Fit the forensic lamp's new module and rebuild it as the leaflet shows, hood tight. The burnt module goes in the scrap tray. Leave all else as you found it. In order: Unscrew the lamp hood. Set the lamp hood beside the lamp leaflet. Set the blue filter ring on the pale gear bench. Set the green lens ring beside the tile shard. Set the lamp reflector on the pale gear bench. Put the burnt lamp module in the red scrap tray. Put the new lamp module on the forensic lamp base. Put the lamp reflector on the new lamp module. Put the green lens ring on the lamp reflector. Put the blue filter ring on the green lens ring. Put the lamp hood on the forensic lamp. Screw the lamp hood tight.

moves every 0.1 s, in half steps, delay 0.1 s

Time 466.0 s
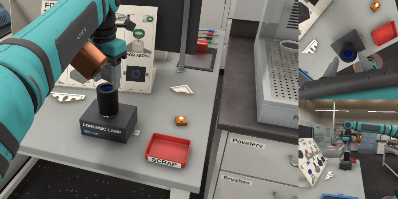C534 R470593416500600500581500442054

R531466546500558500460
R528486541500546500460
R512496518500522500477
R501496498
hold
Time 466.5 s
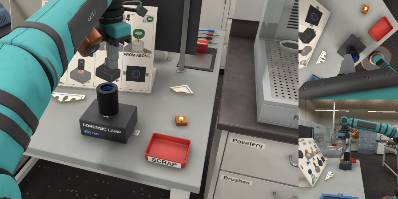C534 R475586423500600500562500422000

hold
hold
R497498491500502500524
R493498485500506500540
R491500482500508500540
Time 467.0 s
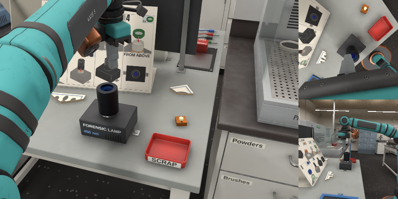C534 R475586422500600500562500421001

R491502482500508500540
R491506482500508500530
R491508482502508501513
R488516479502512501500
R485524475500514500500
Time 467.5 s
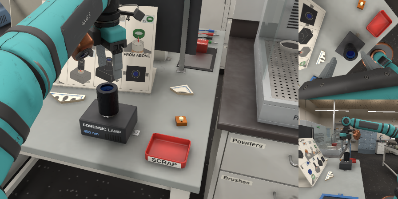C534 R472588419500600500556500417074

R488530479500514500500
R495530487500510500500
R500520493
hold
hold
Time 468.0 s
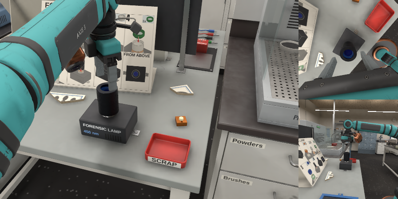C534 R470594416500600500549500413074

hold
R499512497
R499526497
R499540497
R501542496
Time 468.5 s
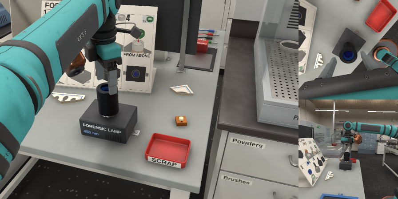C534 R470597416500600500549500413074

R501542496
R501538496
R501530498
R501522498
hold
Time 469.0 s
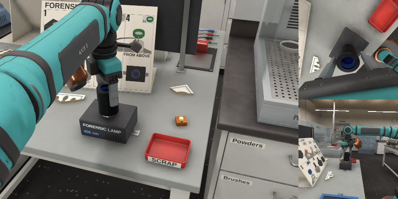C534 R470606415500600500549500413074

R499504497
hold
R499498497500500500460
R499496497500500500460
R499496497500500500460
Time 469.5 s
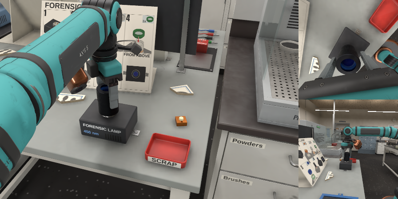C534 R470608416500600500549500413063

R501496496500500500460
R501496496500500500490
R499496497500500500490
R499496497500500500490
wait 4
R499494497500484500500
R499492497500468500500
R499490497500456500500
R502488497500450500500
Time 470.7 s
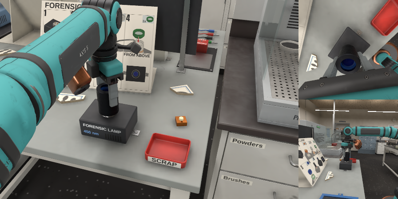C534 R470608415500600500558500418057

R502488497500446500500
R501486498500450500500
R499488497500466500500
R499490497
hold
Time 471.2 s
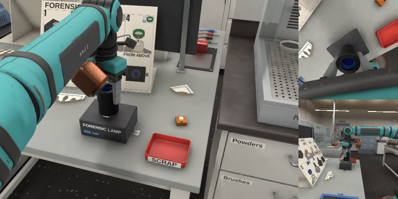C534 R470607416500600500581500441057

hold
hold
R501474498
R501450496
R501430496
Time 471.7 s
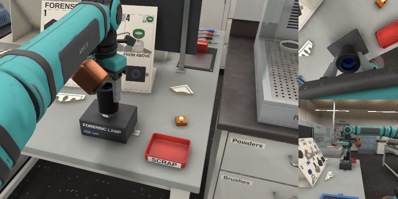C534 R470604416500600500582500442057

R499424497
R501422498500502500500
R505426503500510500500
R519448525500538500500
R536478554501570498500
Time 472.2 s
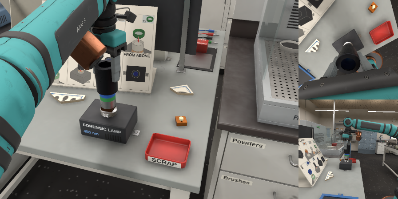C534 R471588416500600500579500439057

R552512580500596500500
R556534587500610500500
R556552585502616501500
R553564578501618498500
R545578568501618498500
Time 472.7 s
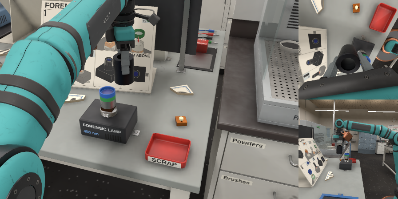C534 R482593434500600499512499401057

R539590559501618498500
R529598542503614499500
R521598526503606499500
R511586512503584499500
R505568503501556498500
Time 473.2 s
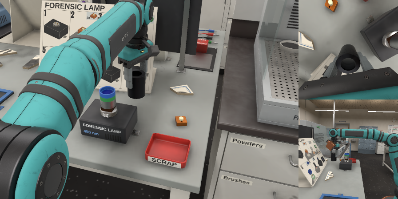C534 R490615446500600499430499428057

R501544498501528498500
R499526497
R498512496
R499502497502500501500
hold
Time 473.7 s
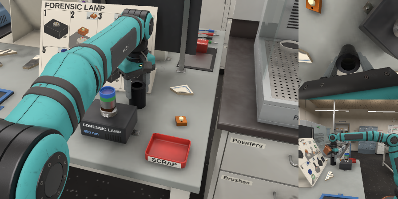C534 R490624446500600500418500442057

hold
hold
R499498497500500500517
hold
hold
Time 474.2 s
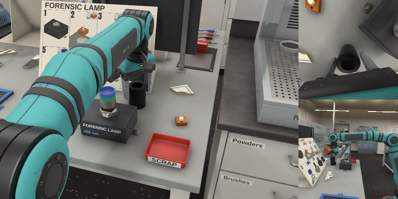C534 R490624446500600500418500442074

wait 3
R499476497
R499452497
R501432496500504500500
R498424492500510500493
R489418478500530500500
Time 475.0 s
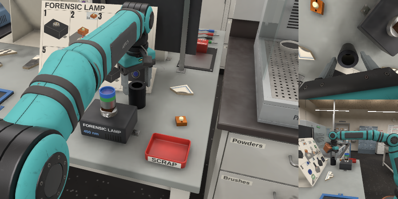C534 R490618446500600500418500443074

R474412457500550500494
R458414430500566500500
R447424412500572500500
R440436400501574498500
R437450398500572500500
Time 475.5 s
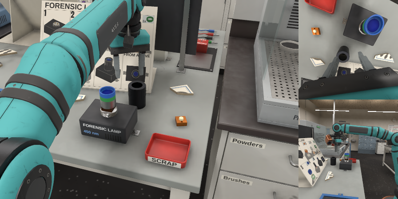C534 R483600436500600500403500478060

R439466405500564500500
R450484417500556500500
R467506446500538500500
R483520471500520500500
R497520491
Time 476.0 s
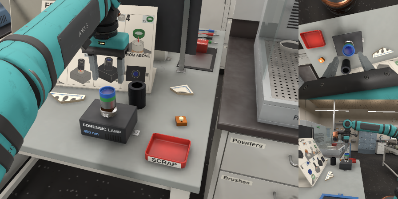C534 R471593416500600501403500526060

hold
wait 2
R499498497
hold
hold
R501512498
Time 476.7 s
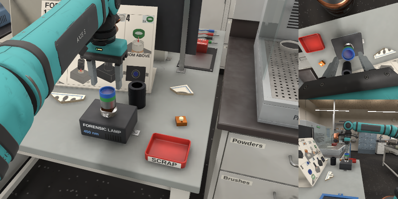C534 R470596415500600500404500528060

R501528498
R501534498
R499528497
R501514496
hold
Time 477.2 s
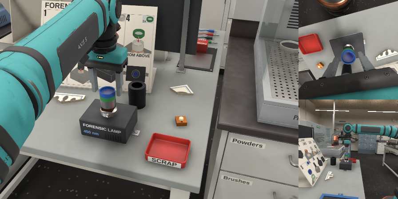C534 R470602416500600500404500528060

hold
R499498497500500500460
R499498497500500500460
R499498497500500500460
R499498497500500500490
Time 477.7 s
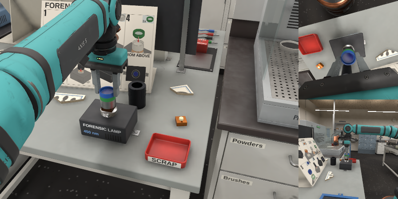C534 R470603415500600500404500528043

R501498498500500500490
R501498498500500500490
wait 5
R499484497
R495472497
R472468498
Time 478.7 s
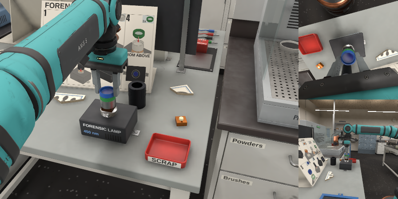C534 R470602416500600500404500528043

R443478497
R412498497
R393518499
R388540500
R391554500
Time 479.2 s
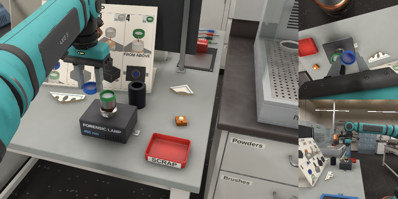C534 R457600416501600500404501528043

R401570499
R412582497
R432594499
R452598499
R474586499
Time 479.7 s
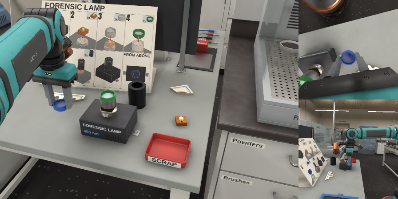C534 R435617416501600500404501528043

R488568496
R498544496
R499528497
hold
R499504497
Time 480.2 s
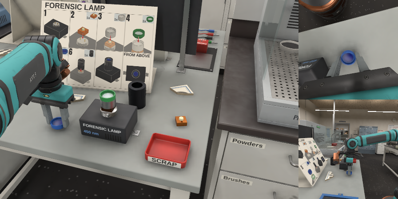C534 R432632416500600500404500528043

hold
hold
R499500497500500500517
hold
hold
hold
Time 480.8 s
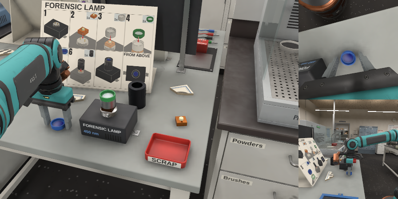C534 R431633416500600500404500528060

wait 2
R501474498
R504450498
R511418498
R522398496
R542390495
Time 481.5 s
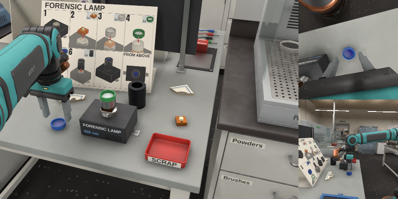C534 R432623417500600500404500528060

R562392494
R583402496
R597414497
R610432496
R615448495
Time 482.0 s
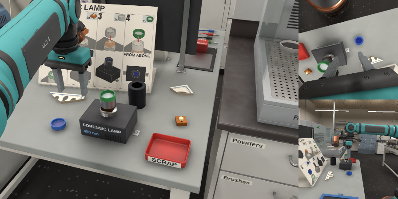C534 R449601416500600500404500528060

R611468494
R598488495
R564510496
R534522497
R509520497
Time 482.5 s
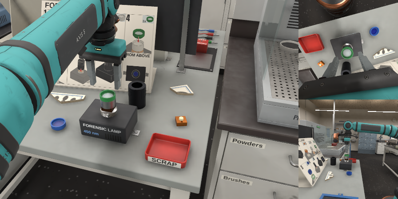C534 R470597416500600500404500528060

hold
hold
hold
R499514497
R498528496
R498534496
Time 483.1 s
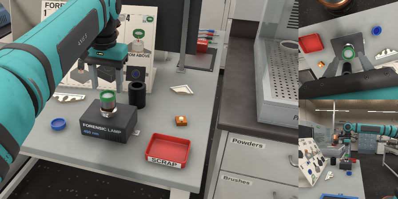C534 R471600416500600500404500528060

R499526497
R501514496
hold
hold
R499498497500500500460
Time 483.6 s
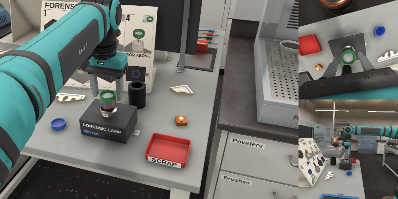C534 R470606415500600500404500528060

R501498498500500500460
R501498498500500500460
R501498498500500500490
R499498497500500500490
R499498497500500500490
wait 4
R499484497
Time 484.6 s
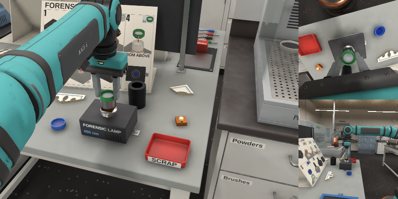C534 R470606416500600500404500528043

R496472499
R477468508
R454476521
R426496536
R409514544
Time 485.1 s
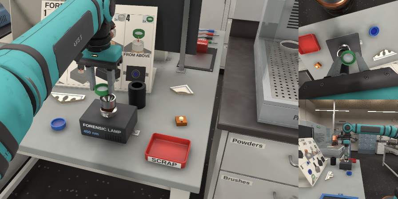C534 R465601418500600500404501528043

R402534547
R404546548
R412562543
R421576537
R439588528
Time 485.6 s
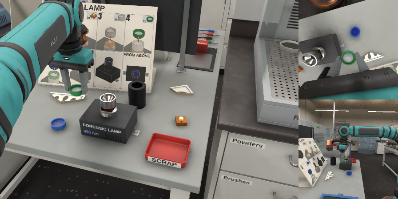C534 R444611429501600499404501528043

R458592519
R477582508
R489564502
R497540498
R499524497
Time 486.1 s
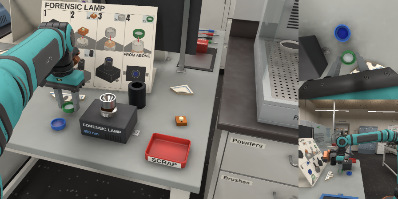C534 R436630433500600499404500528043

R501510498
hold
hold
R501500498500500500517
hold
hold
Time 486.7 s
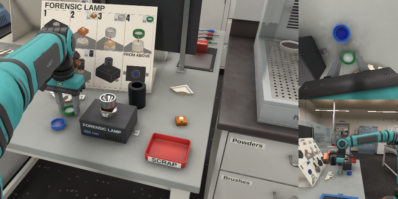C534 R436632433500600500404500528051

R501496496
hold
hold
hold
R499476497
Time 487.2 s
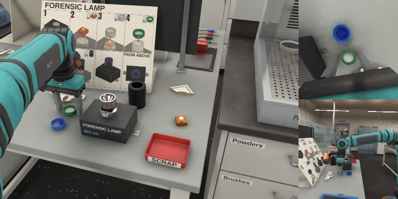C534 R436632433500600500404500528060

R502452497
R509420494
R521402488
R538396477
R556400468
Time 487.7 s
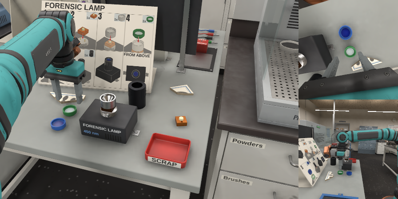C534 R439619432500600500404500528060

R574410459
R588422454
R597438448
R599454445
R595472447
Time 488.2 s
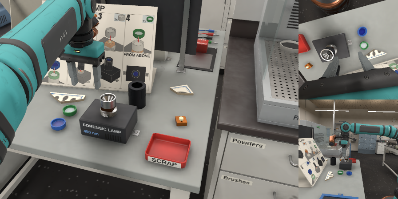C534 R457601423500600500404500528060

R581492454
R554512472
R527524485
R507520493
hold
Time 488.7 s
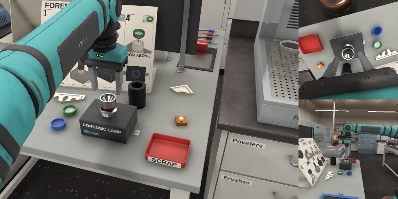C534 R470602416500600500404500528060

hold
hold
R501512498
R501524498
R499534497
R499532497
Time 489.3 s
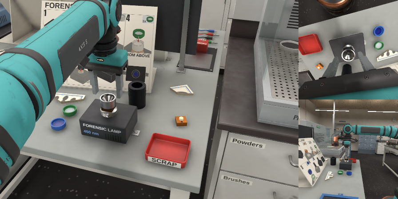C534 R471604416500600500404500528060

R499526497
R499520497
hold
R499502497
hold
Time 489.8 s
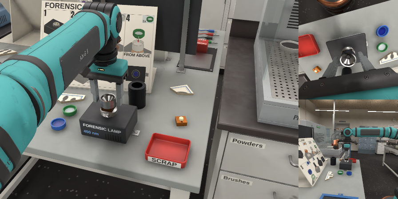C534 R470611416500600500404500528060

R501498498502500501460
R502498497502500501460
R501498496500500500460
R499498497500500500490
R499496497500500500490
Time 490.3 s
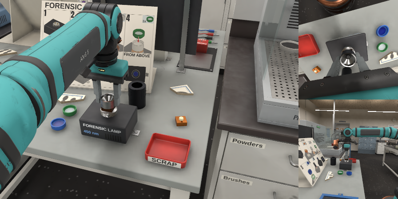C534 R470611415500600500404500528044

R501496498500500500490
hold
R499498497
hold
hold
hold
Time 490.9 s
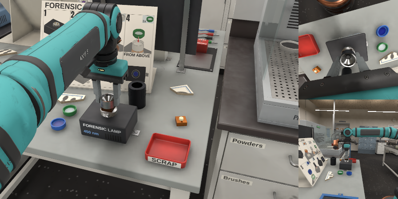C534 R470611416500600500404500528043

hold
R501482498
R499470502500496500500
R494466523500484500500
R486478549500468500500
R476502581500450500500
R469522600500436500500
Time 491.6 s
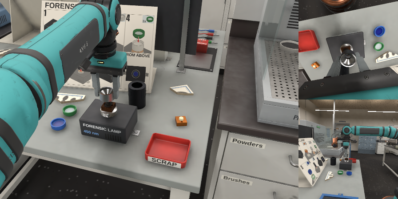C534 R469606419500600500402500519043

R468546607502428501500
R469562600502426501500
R476580581502428501500
R482588558502434501500
R489584534502448501500
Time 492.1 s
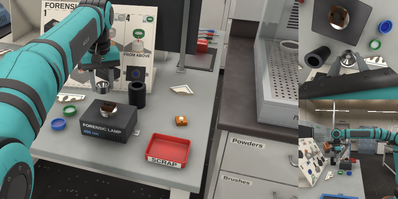C534 R463617442500600500406500466043

R495568514502466501500
R499544502500484500500
R499526497500494500500
R499512497
R499504497
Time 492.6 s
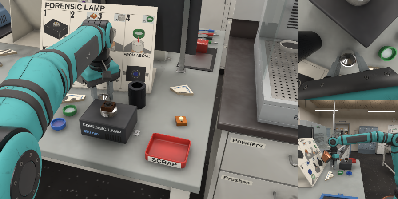C534 R461632447500600500418500443043

hold
hold
R499500497500500500516
hold
hold
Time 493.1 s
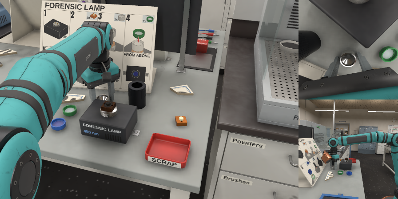C534 R461633447500600500418500442060

hold
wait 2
R501474498
R502448497500504500497
R505424486500520500500
R509412470500540500494
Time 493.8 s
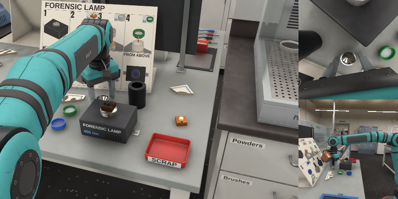C534 R461630447500600500418500443056

R515410443500560500500
R524412417500574500500
R530422397500580500500
R532434386500580500500
R531454392500572500500
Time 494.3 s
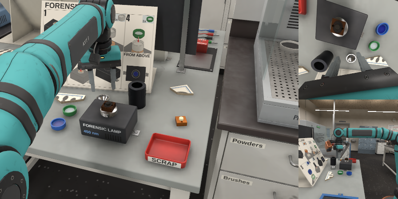C534 R465611434500600500401500485050

R527474404501560498500
R520500436501540498500
R509516465498522499500
R504518488
hold
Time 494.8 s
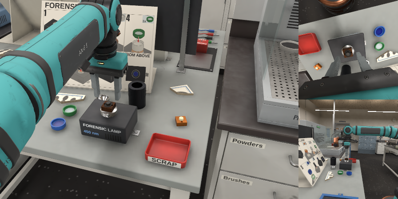C534 R470606415500600500404500527050

R499500497
hold
hold
R501514498
R501530498
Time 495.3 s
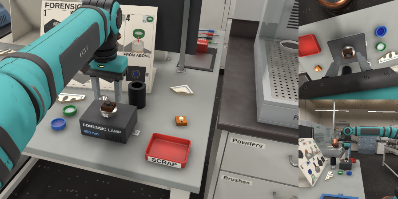C534 R470608415500600499404500528050

R499538497
R499530497
R499516497
hold
hold
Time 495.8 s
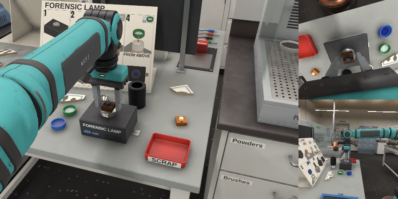C534 R470615416500600499404500528050

R499498497502500501460
R499498497502500501460
R501498496500500500460
R502496497501500498490
R501496498501500498490
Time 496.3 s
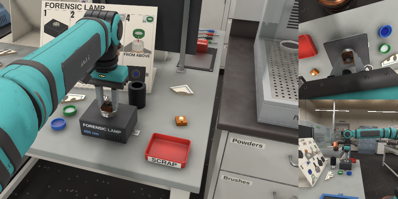C534 R470615415500600500404500528031

R499496497500500500490
R499498497
hold
hold
hold
hold
